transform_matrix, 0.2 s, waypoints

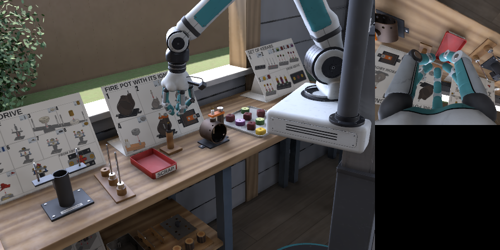R 486 255 229, 16 -5 -99, 73 68 8, 24, tips 0 -20 146, 19 -6 147, 12 16 146, -12 16 146, -19 -6 146. Base. Camera -269 1125 665, 58 -71 -40, -79 -61 -7
matrix: -0.664 0.731 0.156 0.486 0.734 0.677 -0.048 0.255 -0.141 0.083 -0.987 0.229; gripper: 0.024; thumb: 0.000 -0.020 0.146; index: 0.019 -0.006 0.147; middle: 0.012 0.016 0.146; ring: -0.012 0.016 0.146; little: -0.019 -0.006 0.146
base: 0.000 0.000 0.000

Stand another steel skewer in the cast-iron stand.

matrix: -0.694 0.710 0.119 0.499 0.714 0.700 -0.017 0.317 -0.095 0.073 -0.993 0.223; index: 0.019 -0.006 0.146
